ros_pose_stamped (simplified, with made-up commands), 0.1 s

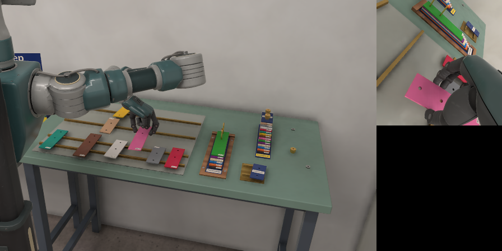R 382 -315 63, -1 -2 -100, -14 -99 2, 42, tips 15 17 125, 23 75 126, 7 75 125, -10 40 63, -22 39 57. Base. Camera -862 -474 768, 88 0 -48, 2 -100 4
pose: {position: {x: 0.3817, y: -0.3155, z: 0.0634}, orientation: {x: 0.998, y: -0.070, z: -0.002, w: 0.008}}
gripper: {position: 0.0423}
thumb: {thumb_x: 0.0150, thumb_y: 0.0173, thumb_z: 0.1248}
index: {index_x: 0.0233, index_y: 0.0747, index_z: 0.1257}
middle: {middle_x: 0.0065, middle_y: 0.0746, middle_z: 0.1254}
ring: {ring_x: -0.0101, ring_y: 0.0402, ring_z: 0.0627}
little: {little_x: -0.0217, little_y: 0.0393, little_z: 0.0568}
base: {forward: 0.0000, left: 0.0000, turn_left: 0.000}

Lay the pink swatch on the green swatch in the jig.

pose: {position: {x: 0.3843, y: -0.3587, z: 0.0828}, orientation: {x: 0.997, y: -0.074, z: -0.003, w: 0.008}}
gripper: {position: 0.0276}
thumb: {thumb_x: 0.0150, thumb_y: 0.0210, thumb_z: 0.1245}
index: {index_x: 0.0231, index_y: 0.0730, index_z: 0.1255}
middle: {middle_x: 0.0065, middle_y: 0.0726, middle_z: 0.1250}
ring: {ring_x: -0.0101, ring_y: 0.0402, ring_z: 0.0626}
little: {little_x: -0.0215, little_y: 0.0393, little_z: 0.0567}
base: {forward: 0.0000, left: -0.0002, turn_left: 0.000}
